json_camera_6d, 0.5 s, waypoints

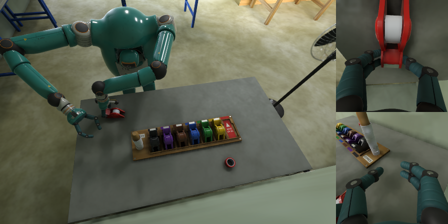R -379 101 791, 70 69 19, -58 70 -42, 37, tips 0 -28 145, 12 26 147, -12 26 147. L -383 -2 953, -20 49 85, 1 87 -50, 39, tips 0 28 145, 12 -28 147, -12 -28 147. Base. Camera 879, 3 -50 -87
{"right": {"position": [-0.379, 0.101, 0.791], "rotation": [0.425, -0.180, -0.887, -0.576, 0.703, -0.418], "gripper": 0.037, "thumb": [0.000, -0.028, 0.145], "index": [0.012, 0.026, 0.147], "middle": [-0.012, 0.026, 0.147]}, "left": {"position": [-0.383, -0.002, 0.953], "rotation": [0.980, 0.087, 0.177, 0.012, 0.867, -0.498], "gripper": 0.039, "thumb": [0.000, 0.028, 0.145], "index": [0.012, -0.028, 0.147], "middle": [-0.012, -0.028, 0.147]}, "base": [0.000, 0.000, 0.000]}

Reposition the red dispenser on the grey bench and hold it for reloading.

{"right": {"position": [-0.379, 0.100, 0.791], "rotation": [0.425, -0.180, -0.887, -0.575, 0.703, -0.418], "gripper": 0.037, "thumb": [0.000, -0.027, 0.145], "index": [0.012, 0.026, 0.147], "middle": [-0.012, 0.027, 0.147]}, "left": {"position": [-0.351, -0.014, 0.931], "rotation": [0.976, 0.183, 0.121, -0.100, 0.861, -0.498], "gripper": 0.024, "thumb": [0.000, 0.003, 0.136], "index": [0.012, -0.009, 0.141], "middle": [-0.012, -0.009, 0.141]}, "base": [0.000, 0.000, 0.000]}
